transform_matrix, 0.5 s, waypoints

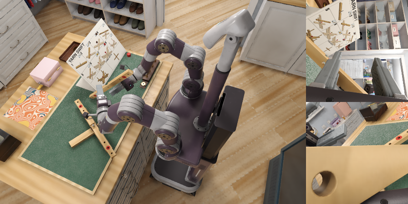R 462 22 218, 54 81 -24, 70 -58 -41, 0. L 497 74 290, 64 -77 -6, -15 -20 97, 54. Base. Camera -36 528 1214, 22 -46 -86, -92 -39 -3
right matrix: 0.471 0.699 0.538 0.462 -0.058 -0.584 0.810 0.022 0.880 -0.412 -0.235 0.218; gripper: 0.000
left matrix: 0.752 -0.150 0.642 0.497 0.613 -0.196 -0.765 0.074 0.241 0.969 -0.055 0.290; gripper: 0.054
base: 0.000 0.000 0.000

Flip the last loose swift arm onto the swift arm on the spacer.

right matrix: 0.472 0.699 0.536 0.462 -0.056 -0.584 0.810 0.022 0.880 -0.413 -0.237 0.218
left matrix: 0.743 0.183 0.644 0.513 0.656 -0.004 -0.755 0.084 -0.136 0.983 -0.122 0.237; gripper: 0.055
